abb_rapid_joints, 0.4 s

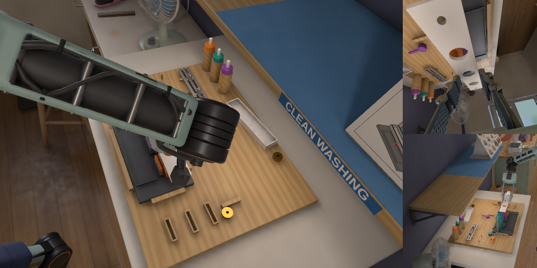R joints 21 21 -15 101 49 80 56, 493 -68 195, 23 66 -71, -94 33 0, 41. Torso joints 307. Base. Camera 250 -398 671, 48 41 -78, 72 -69 8
MoveAbsJ [20.7,20.8,-14.6,101.3,48.8,79.6,55.8], vmax, fine, tool0;
g_MoveTo 40.6;
Set_torso [307.3];
Set_base [0.0,0.0,0.0];

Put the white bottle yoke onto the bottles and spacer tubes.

MoveAbsJ [16.4,22.9,-12.0,99.3,51.5,74.9,59.9], vmax, fine, tool0;
g_MoveTo 32.0;
